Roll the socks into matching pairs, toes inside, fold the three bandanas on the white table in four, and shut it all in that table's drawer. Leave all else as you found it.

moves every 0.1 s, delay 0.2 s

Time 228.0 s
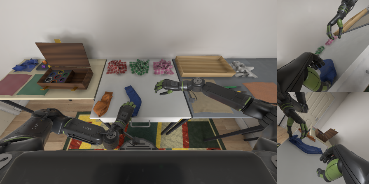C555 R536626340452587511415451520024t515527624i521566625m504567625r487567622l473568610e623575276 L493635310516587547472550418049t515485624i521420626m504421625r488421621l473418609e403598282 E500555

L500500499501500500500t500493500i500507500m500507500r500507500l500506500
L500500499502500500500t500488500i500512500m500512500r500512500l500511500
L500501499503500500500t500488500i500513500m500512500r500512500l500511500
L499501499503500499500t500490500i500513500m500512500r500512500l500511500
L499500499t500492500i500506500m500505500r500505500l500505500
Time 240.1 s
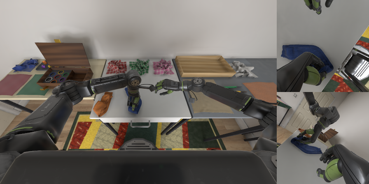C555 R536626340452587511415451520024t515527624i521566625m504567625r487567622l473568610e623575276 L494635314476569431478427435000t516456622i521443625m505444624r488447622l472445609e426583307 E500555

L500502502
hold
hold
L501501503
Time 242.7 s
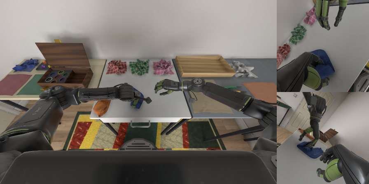C555 R536626340452587511415451520024t515527624i521566625m504567625r487567622l473568610e623575276 L498636323494598483468482407030t515476625i521430625m504430626r488430622l473428609e415585301 E500555

L499502499515500494500e492507491
L499502499514500495500
L500501500512500496500
L500501501511500496500
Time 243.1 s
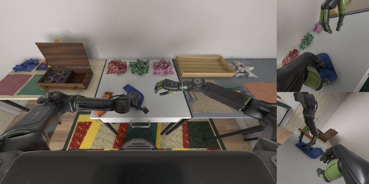C555 R536626340452587511415451520024t515527624i521566625m504567625r487567622l473568610e623575276 L498636324502600506468507406030t515476625i521430625m504431626r488430622l473428609e411588297 E500555

L500501502509500497500
L500501501507500497500
L500501502
hold
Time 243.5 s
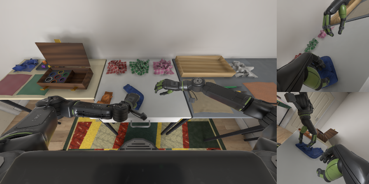C555 R536626340452587511415451520024t515527624i521566625m504567625r487567622l473568610e623575276 L498636325508597523469524408030t515476625i521430625m504431626r488430622l473428609e409591293 E500555

L500501501501499500500
hold
L500501499500500500500
hold
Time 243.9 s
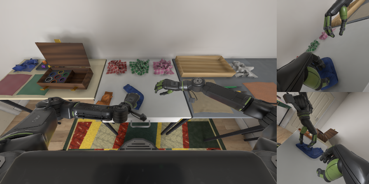C555 R536626340452587511415451520024t515527624i521566625m504567625r487567622l473568610e623575276 L499636326509596526470528409030t515476625i521430625m504431626r488430622l473428609e409592293 E500555

L499500499499500500500
L498497499494500503500
L498493497488501505500e504484514
L498492494486501505500e504483514
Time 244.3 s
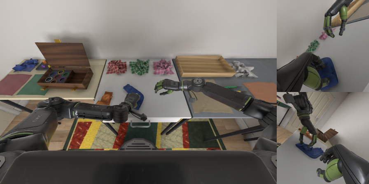C555 R536626340452587511415451520024t515527624i521566625m504567625r487567622l473568610e623575276 L499636326509597524469526408030t515476625i521430625m504431626r488430622l473428609e409592293 E500555

L497495491486500505500e503486511
L496499490488500504500
L496503491491500503500
L497508493494500502500
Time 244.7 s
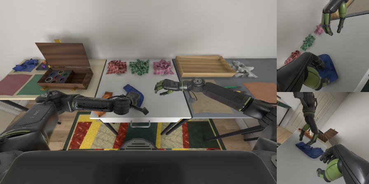C555 R536626340452587511415451520024t515527624i521566625m504567625r487567622l473568610e623575276 L498634322501600505468505406030t515476625i521430625m504431626r488430622l473428609e411587297 E500555

L498511495497500501500
L499512498
L499510499499500500500
L499507499
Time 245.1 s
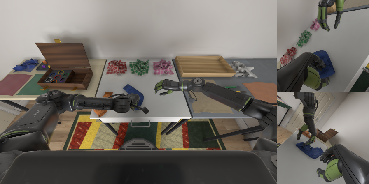C555 R536626340452587511415451520024t515527624i521566625m504567625r487567622l473568610e623575276 L497637320499600497468497405030t515476625i521430625m504431626r488430622l473428609e411587298 E500555

L499504499
L499502499
hold
Li500501500
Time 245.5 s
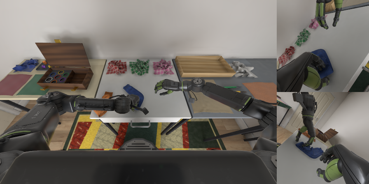C555 R536626340452587511415451520024t515527624i521566625m504567625r487567622l473568610e623575276 L497639320499600496468496405030t515476625i521430625m504431626r488430622l473428609e411588297 E500555

Lm500500499
L499502499
L499503498501500500500
L498504496
L497504493501500500500
L495503490501500499500m500499501
L494503486501500499500
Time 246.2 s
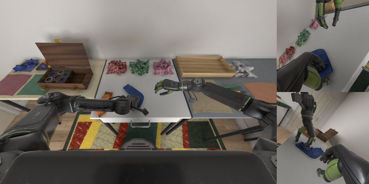C555 R536626340452587511415451520024t515527624i521566625m504567625r487567622l473568610e623575276 L496640319499600497468497405030t515476625i521431625m504431625r488430622l473428609e411589297 E500555

L494503485
L493503483
L493503481500500500500e495501496
L492504479505500499500i501500500
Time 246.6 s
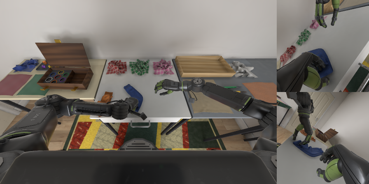C555 R536626340452587511415451520024t515527624i521566625m504567625r487567622l473568610e623575276 L495640315500600499468499405030t515476625i521431625m504430625r488430622l473428609e409590294 E500555

L491506478510500497500
L492507478513500496500m499501500
L492507480515500495500
L493508483516500494500i500501500
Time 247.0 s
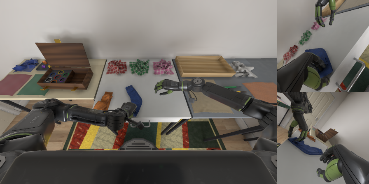C555 R536626340452587511415451520024t515527624i521566625m504567625r487567622l473568610e623575276 L492640307502600507468508406030t515476625i522430625m504430625r488430622l473428609e406593290 E500555

L495508486516500494500e492511481
L497507491514500495500i499501500m500501500e495508487
L498506495511500496500e497506490
L498505498506500498500m501502500
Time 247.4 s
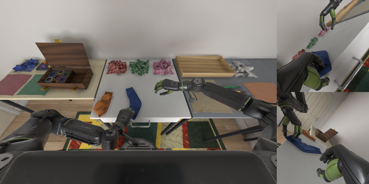C555 R536626341452587511415451520024t515527624i521566625m504567625r487567622l473568610e623575276 L490641301510595530469532410031t515476625i522430625m503430625r488430622l473428609e402598281 E500555

hold
L499503499500500500500
Lm500502500
L499503499500500500500t500494500i500506500m500506500r500505500l500505500
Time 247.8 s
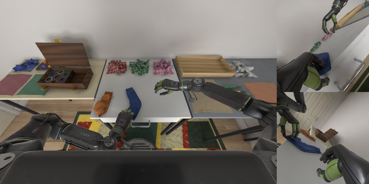C555 R536626341452587511415451520024t515527624i521566625m504567625r487567622l473568610e623575276 L490642301514590541471543415031t515476625i521430625m504430626r488430622l473428609e401600278 E500555

L499504499504500499500i500505500
L499505498508500497500t500494500i500506500r500505500l500505500
L499505497509500497500t500495499i500507499m500502499r500505500l500505500
L499505497508500497500t500495499r500505500l500505500
L499503498505500498500t500495500i500507500r500505500l500505500
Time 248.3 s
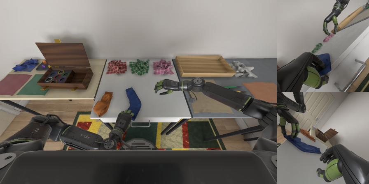C555 R536626341452587511415451520024t515527624i521566625m504567625r487567622l473568610e623575276 L490642301516587546472549417022t515470625i521434626m504432626r488435622l472433609e401601276 E500555

L499502500502500499500i500502500r500505500l500505500
L500501502498500501500t500497500r500505500l500505500
L500500503493500503500t499496500r500505500l500505500
L500498503488500504500t499495500r500506500l500505500e501492512
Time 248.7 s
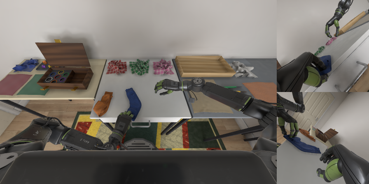C555 R536626341452587511415451520024t515527624i521566625m504567625r487567622l473568610e623575276 L490642301518582554474557422015t516465624i521437626m504434625r487440622l472439609e401602275 E500555

L500498504486500505500r500506500l500505500
L501498504485500505500t500495500r500507499l500505500
L501499503484500505500t500494500r500507499l501506500
L501499503484500505500t500494500
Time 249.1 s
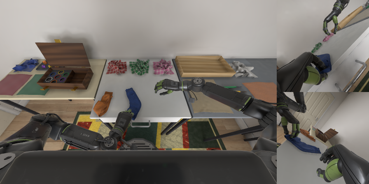C555 R536626341452587511415451520024t515527624i521566625m504567625r487567622l473568610e623575276 L490641302514590541471543415010t515460625i521437626m504434625r487446622l472445609e401600279 E500555

L501499503484500506500t500497498i500503499r500496499l500498500
L501500502484500506500t501492496i500507498m500502500r501493499l500490500e507489518
L500500502485500505500t501490496i500509498m500505499r501494500l500492500
L500501502485500505500t501489497i500509498
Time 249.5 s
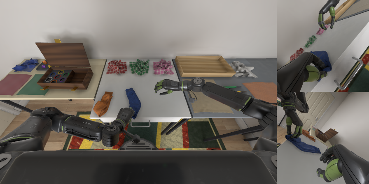C555 R536626341452587511415451520024t515527624i521566625m504567625r487567622l473568610e623575276 L491640303506598519468520407004t515455625i521438626m504435625r487450622l473450609e403596284 E500555

L500501501484500506500t501488497
L500501501484500506500t501487496i499509498m500502500
L501501501484500505500t501486495i499510497e509489515
L501500502484500505500t502485494i499511497
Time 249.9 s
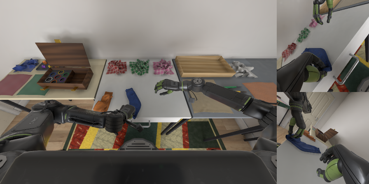C555 R536626340452587511415451520024t515527624i521566625m504567625r487567622l473568610e623575276 L491639303499600496468496405000t515454624i521439626m504438624r488444622l473442609e406592291 E500555

L500499503484500506500t502482493i500513496m500504499r500502500l500502500
L500498503484500506500
L501497504484500506500
L502497506485500505500t502482493i499514496
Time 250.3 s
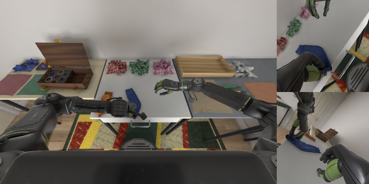C555 R536626340452587511415451520024t515527624i521566625m504567625r487567622l473568610e623575276 L491638303491596473469472409000t515454624i521440626m504439624r488444622l472443609e410588296 E500555

L502497507485500505500
L502498507486500505500r500501500
L503499508487500505500t502481493m500504499l500501500
L503500508488500504500
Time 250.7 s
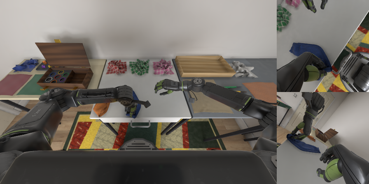C555 R536626340452587511415451520024t515527624i521566625m504567625r487567622l473568610e623575276 L491636305483586452472449419000t515454625i522440627m504440624r488446622l472444609e415586301 E500555

L502501508489500503500
L502501508491500503500i498514495
L501502507493500503500
L501502505495500502500
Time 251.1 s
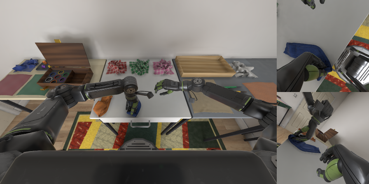C555 R536626340452587511415451520024t515527624i521566625m504567625r487567622l473568610e623575276 L493636308478574436476433430000t514453625i522440627m504440625r488447622l472445609e421585304 E500555

L501502503496500501500
hold
hold
L499501499500500500500
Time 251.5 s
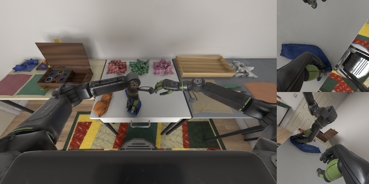C555 R536626340452587511415451520024t515527624i521566625m504567625r487567622l473568610e623575276 L493636310476567430478426436000t514453625i521440627m503441625r488447622l472445609e425585306 E500555

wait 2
L499499501
L499497502
L500497504
L501498505
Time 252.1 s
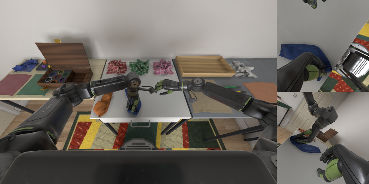C555 R536626340452587511415451520024t515527624i521566625m504567625r487567622l473568610e623575276 L493635311476567430478426437000t514453625i521440627m503441625r488447622l472445609e426585306 E500555

L502499507
L503500507
L502501507
L501501506
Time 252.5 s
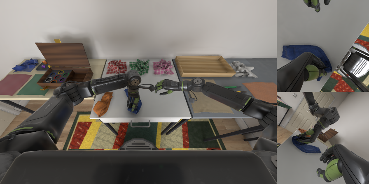C555 R536626340452587511415451520024t515527624i521566625m504567625r487567622l473568610e623575276 L494634313476567430478425437000t514453625i521440627m503441625r488447622l472445609e427584307 E500555

hold
L500501500
hold
hold
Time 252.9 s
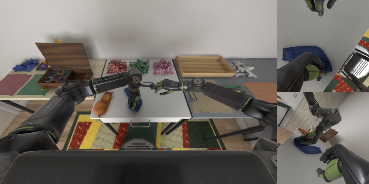C555 R536626340452587511415451520024t515527624i521566625m504567625r487567622l473568610e623575276 L495634316476567430478425437000t514453625i521440627m503441625r488447622l472445609e429583307 E500555

L499503501506499498500m501503499
L499505503511499496500t502490496i499509497m501501500r499497500l500497500
L499505502514500495500t501507500i500501498m500497500r499492500l499492500e486497497
L499503501515500495500t501516500i500495499m500494501r500490500l500492500
L499502501516500495500t501516499i500494499r500492500l499490500
